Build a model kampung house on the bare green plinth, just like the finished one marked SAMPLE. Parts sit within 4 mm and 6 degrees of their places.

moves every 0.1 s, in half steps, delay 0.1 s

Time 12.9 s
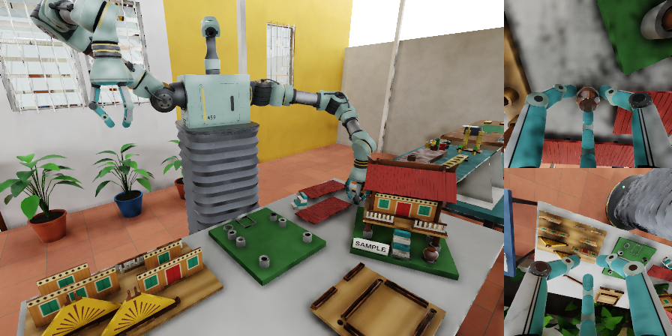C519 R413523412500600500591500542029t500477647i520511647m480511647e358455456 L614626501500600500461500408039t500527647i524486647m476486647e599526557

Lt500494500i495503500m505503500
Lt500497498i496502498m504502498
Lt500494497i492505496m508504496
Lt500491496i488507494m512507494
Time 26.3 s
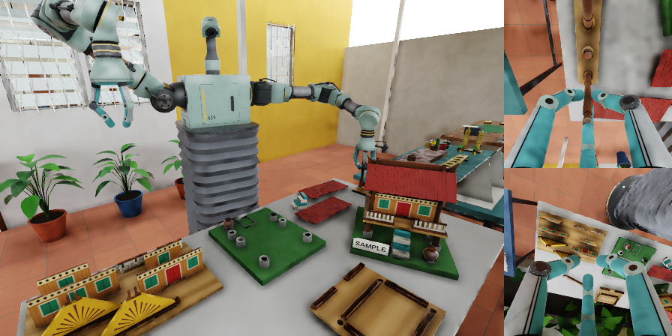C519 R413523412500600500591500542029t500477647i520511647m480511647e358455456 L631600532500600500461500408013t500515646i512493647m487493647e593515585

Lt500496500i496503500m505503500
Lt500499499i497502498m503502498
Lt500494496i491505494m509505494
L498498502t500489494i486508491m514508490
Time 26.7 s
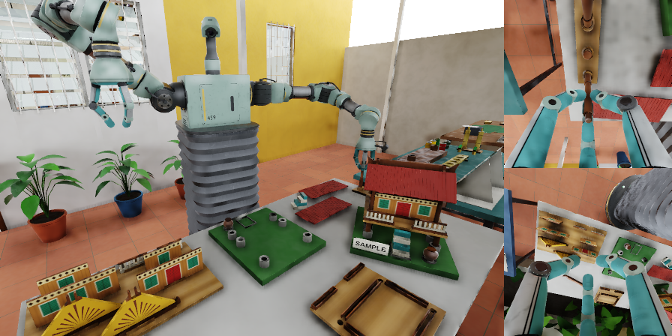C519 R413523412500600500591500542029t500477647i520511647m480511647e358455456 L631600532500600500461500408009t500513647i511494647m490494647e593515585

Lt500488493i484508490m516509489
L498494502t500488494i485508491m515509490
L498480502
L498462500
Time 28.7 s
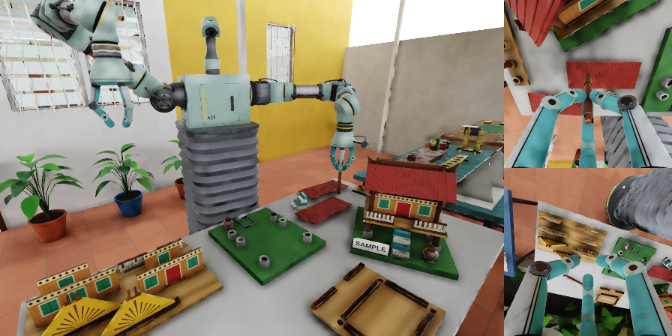C519 R413523412500600500591500542029t500477647i520511647m480511647e358455456 L585583483500600501461501408006t500512646i510495646m491494646e600512553

L408492407
L408492407
L408492407e471498374
L408494409
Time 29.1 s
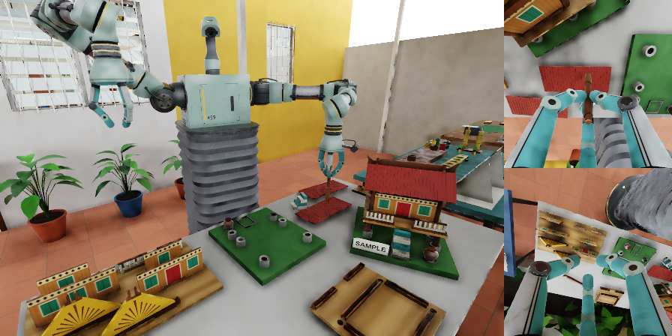C519 R413523412500600500591500542029t500477647i520511647m480511647e358455456 L568583465500600500461501408006t500512646i510495646m491494646e598513530

L410494409
L408494409
L408494409
L408494407
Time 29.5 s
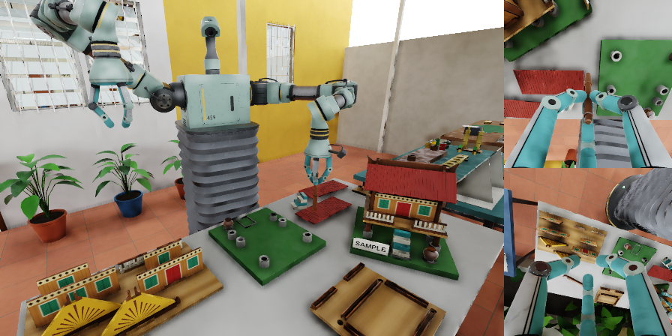C519 R413523412500600500591500542029t500477647i520511647m480511647e358455456 L551582447500600501461501408006t500512646i510495646m491494646e590513508

L410494407
L410494409
L410494409
L410494409
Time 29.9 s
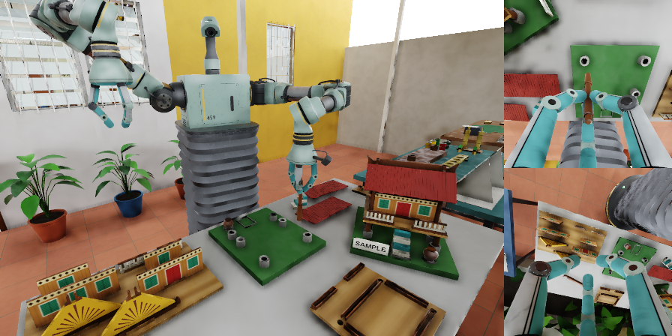C519 R413523412500600500591500542029t500477647i520511647m480511647e358455456 L534581429500600501461501408006t500512646i510495646m491494646e577513488

L410494409
L412494409
L414494411
L417500416
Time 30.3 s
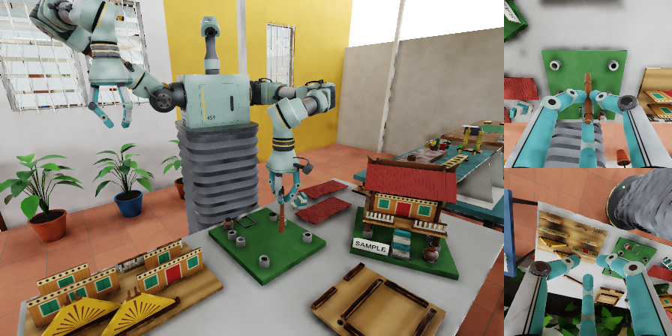C519 R413523412500600500591500542029t500477647i520511647m480511647e358455456 L517581412500600501461501408006t500512646i510495646m491494646e558513472

L433518434
L451538454
L477546475
L491540491
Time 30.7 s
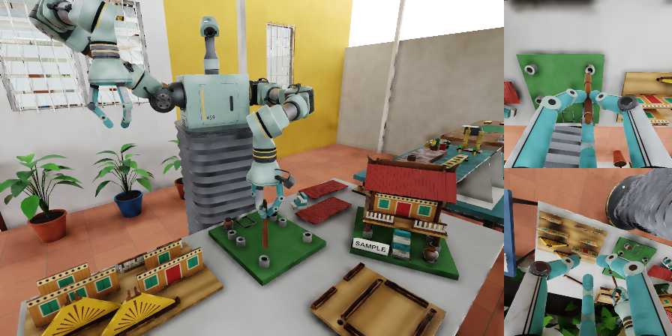C519 R413523412500600500591500542029t500477647i520511647m480511647e358455456 L505585400500600501461501408006t500512646i510495646m491494646e538516463

L500526500
L502514504m514510491
hold
L500500504
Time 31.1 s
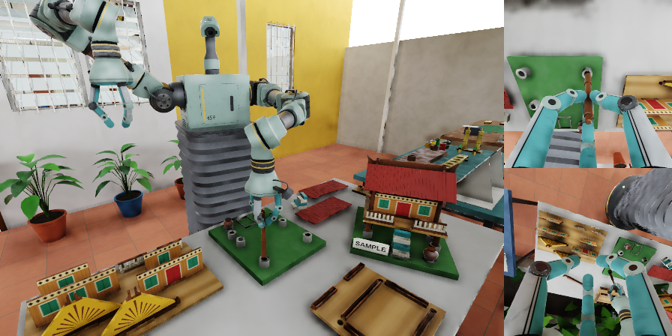C519 R413523412500600500591500542029t500477647i520511647m480511647e358454456 L505591399500600500461500408006t500512646i510495646m490495646e535520462

L500498504
hold
hold
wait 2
L503496504
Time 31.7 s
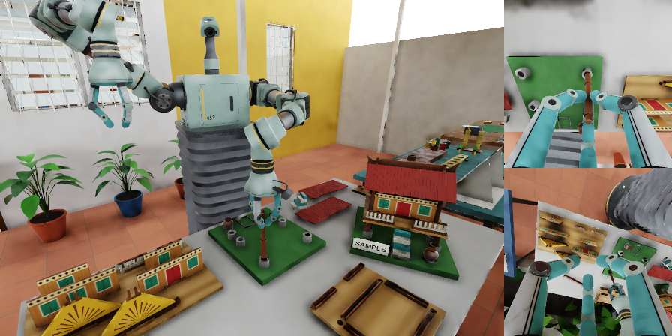C519 R413523412500600500591500542029t500477647i520511647m480511647e358455456 L505591399500600500461500408006t500512646i509495646m490495646e535520462

L505496507
hold
hold
hold
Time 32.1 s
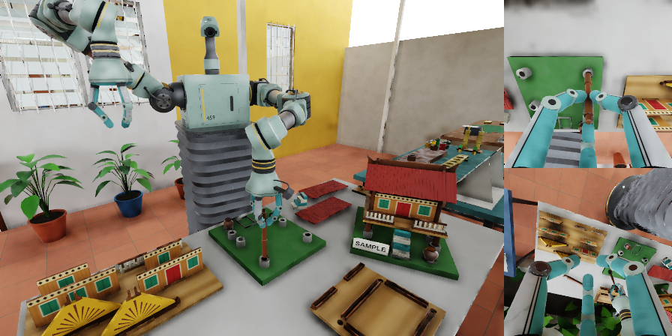C519 R413523412500600500591500542029t500477647i520511647m480511647e358455456 L505591399500600500461500408006t500512646i509495646m490495646e535520462

L501504506500500502500
L503512508500500504500
L503520508
L501524506
L502526504
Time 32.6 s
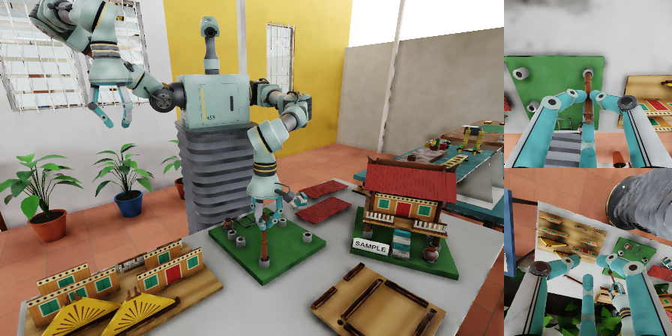C519 R413523412500600500591500542029t500477647i520511647m480511647e358455456 L505593399498600500461500408006t500512646i509495646m490495646e536522463

L502526504
L502520504
L500512504
hold
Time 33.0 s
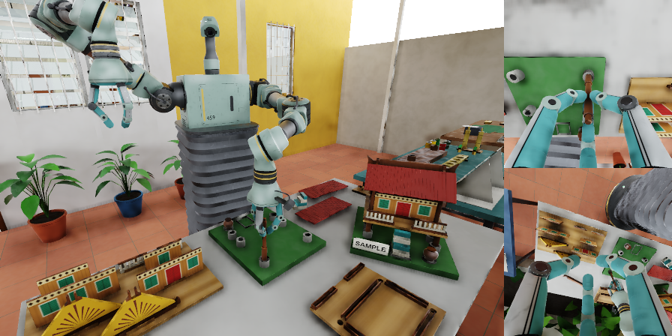C519 R413523412500600500591500542029t500477647i520511647m480511647e358455456 L505598399499600500461500408006t500512646i509495646m490495646e536525463

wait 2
Lt500494497i493505496m508504496
Lt500501500i499500500m501500500
Lt500502500i501499500m499499500
L502494504t500502500i502499500m498499500
L502482504t500503500i503498500m497498500
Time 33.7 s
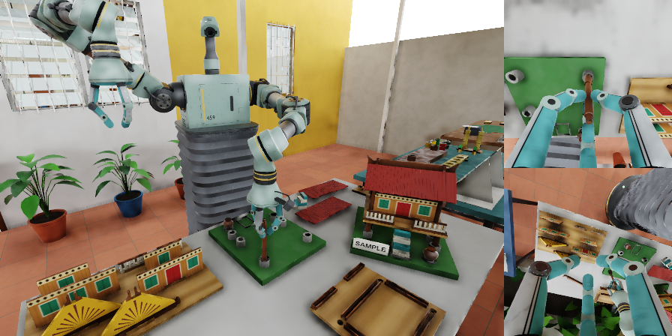C519 R413523412500600500591500542029t500477647i520511647m480511647e358455456 L505599399499600500461500408010t500514646i511494646m489494647e535526463

L502462504t500503500i503498500m497498500
L502440504i503498500m496498500
L503426504t500502500i503498500
L509414509m498499500
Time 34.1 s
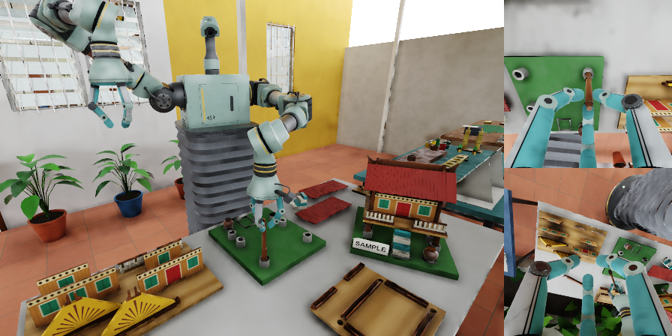C519 R413523412500600500591500542029t500477647i520511647m480511647e358455456 L505592399499600500461499408017t500517646i514492646m485492646e537522463

L518412516t500504500i504497500m496498500
L540424533e552460518
L564442552
L586460569m499499500
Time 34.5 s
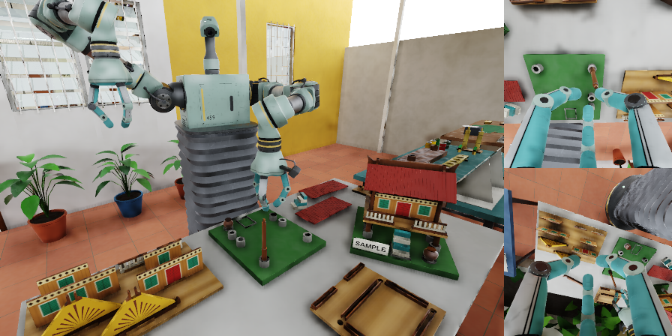C519 R413523412500600500591500542029t500477647i520511647m480511647e358454456 L510577403499600500461499408026t500521646i518489646m482490646e543512464

L599470578
L603476583
L603478583
L603478583
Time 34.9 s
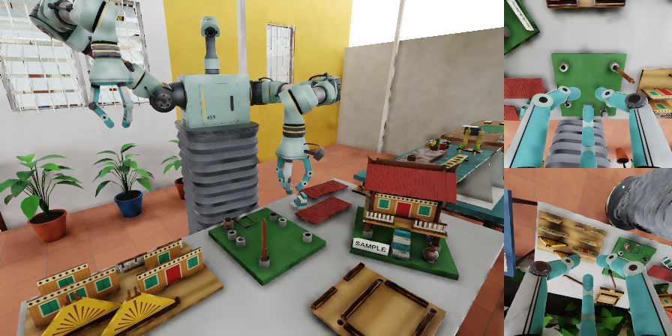C519 R413523412500600500591500542029t500477647i520511647m480511647e358454456 L528572416499600499461499408027t500521646i518489646m481489646e563508476

L603478583
L603478583
L603478581
L605478581
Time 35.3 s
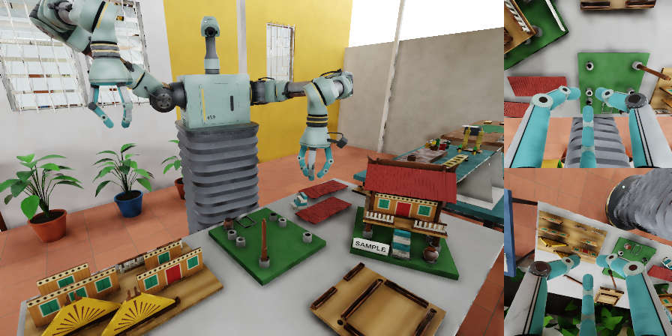C519 R413523412500600500591500542029t500477647i520511647m480511647e358455456 L547568431499600499461499408027t500521646i518489646m481489646e579505492

L605478581
L603478583500500498500
L603478583
L603478581
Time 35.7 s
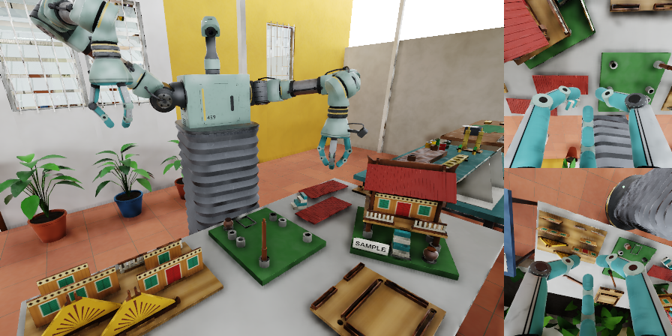C519 R413523412500600500591500542029t500477647i520511647m480511647e358455456 L566564446499600499461499408027t500521646i519489646m481489646e591502510

L603478581
L601478581
L603478581
L603478581
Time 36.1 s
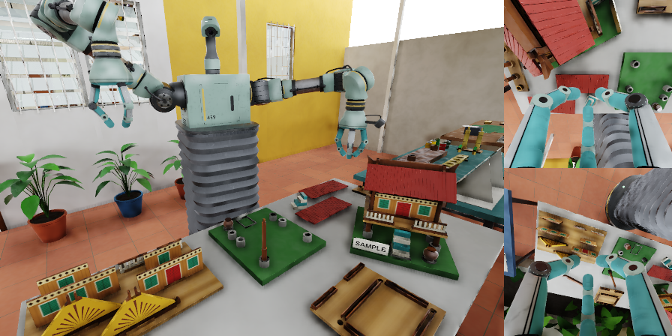C519 R413523412500600500591500542029t500477647i520511647m480511647e358455456 L586561461499600499461499408027t500521646i519489646m481489646e597500529

L603476581
L601476581
L601478581
L601478581
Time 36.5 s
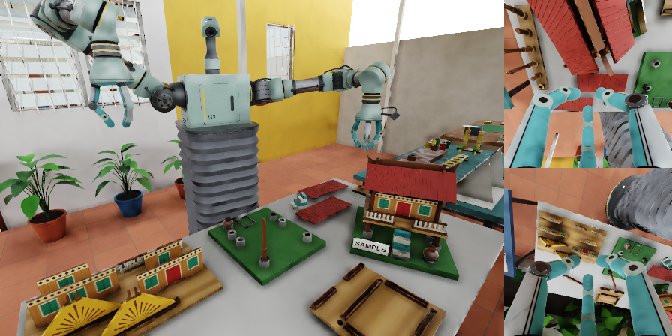C519 R413523412500600500591500542029t500477647i520511647m480511647e358455456 L605557475499600499461499408027t500521646i519489646m481489646e599500544

L601478581
L601476581
L601478581
L601484581
